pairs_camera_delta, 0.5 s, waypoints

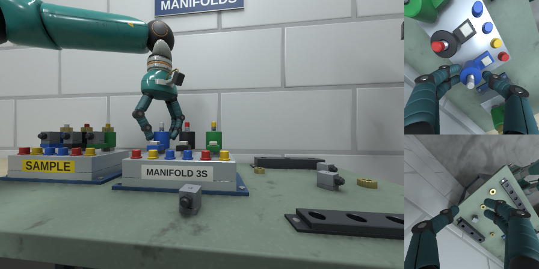R 432 -91 238, -1 100 1, -71 0 -70, 45, tips 0 -32 145, 12 30 146, -12 30 146. L -101 -2 332, 2 100 0, -70 1 -71, 38, tips 0 28 145, 12 -28 147, -12 -27 146. Base. Head 6 0. Camera 105, 0 -100 0

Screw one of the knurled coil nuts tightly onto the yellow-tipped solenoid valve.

R: position x=-6 y=+7 z=-4 rotation rx=+0.0 ry=-3.0 rz=+0.0 grip=-8 thumb thumb_x=+0 thumb_y=+4 thumb_z=+0 index index_x=+0 index_y=-5 index_z=+0 middle middle_x=+0 middle_y=-5 middle_z=+0 | L: position x=+0 y=-14 z=+0 grip=+11 thumb thumb_x=+0 thumb_y=+5 thumb_z=+0 index index_x=+0 index_y=-5 index_z=+0 middle middle_x=+0 middle_y=-5 middle_z=+0 | base forward=+0 left=+0 turn_left=+0.0 | head pan=+0.0 tilt=-0.1
